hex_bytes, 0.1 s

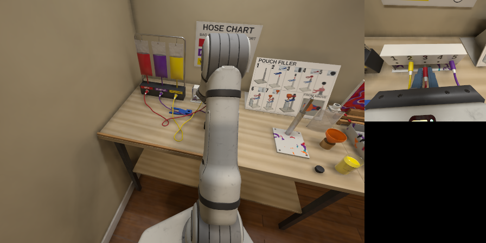R 162 563 775, 25 63 73, 96 -10 -25, 13. Base. Camera 649, 0 70 71, 100 0 0

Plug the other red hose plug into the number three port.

8157FD81C800800800FFF800800800
